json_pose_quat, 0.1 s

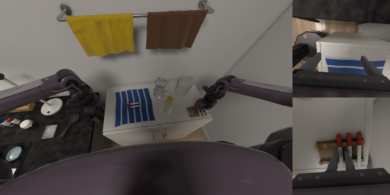R 397 -438 389, 0 0 -100, 3 -100 0, 18. L 417 259 473, 0 0 -100, 100 0 0, 110. Base. Camera 124 -9 1045, 54 -6 -84, -11 -99 0
{"right": {"position": [0.397, -0.438, 0.389], "rotation": [0.000, -1.000, -0.013, -0.002], "gripper": 0.018}, "left": {"position": [0.417, 0.259, 0.473], "rotation": [0.000, -0.708, -0.706, 0.002], "gripper": 0.110}, "base": [0.000, 0.000, 0.000]}

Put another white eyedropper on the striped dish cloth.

{"right": {"position": [0.397, -0.437, 0.381]}}
